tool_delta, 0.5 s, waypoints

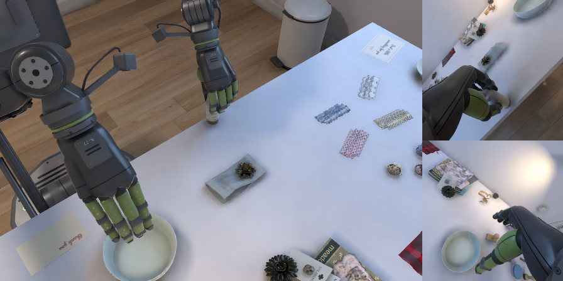R -137 505 288, 0 100 0, 61 0 -79, 96, tips 15 -12 123, 21 106 124, 4 106 125, -13 107 122, -28 104 102. L -4 665 646, 0 100 0, -39 0 92, 24, tips 15 -27 124, 21 -65 125, 4 -66 125, -12 -60 122, -28 -61 110. Camera 1484, 0 78 62, 100 1 0

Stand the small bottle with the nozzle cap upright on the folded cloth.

R500500500500500500500 L504483469500500500485t501489498i500507498m500504498r500499500l500499500
